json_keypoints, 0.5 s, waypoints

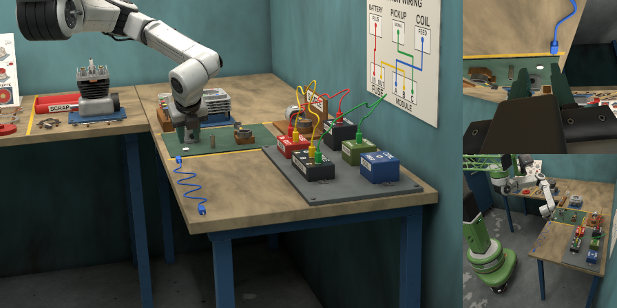R 678 140 89, 12 57 -81, -99 6 -11, 32. Base. Camera 144 -1731 631, 32 90 -30, 94 -34 -5
{"arm": {"points": [662.7, 71.6, 186.6, 703.3, 138.4, 92.0, 652.1, 141.8, 86.5]}, "base": [0.0, 0.0, 0.000]}

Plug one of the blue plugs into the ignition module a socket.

{"arm": {"points": [639.8, 69.5, 170.3, 678.9, 144.3, 81.2, 628.1, 153.0, 81.1]}, "base": [0.1, 0.0, 0.000]}
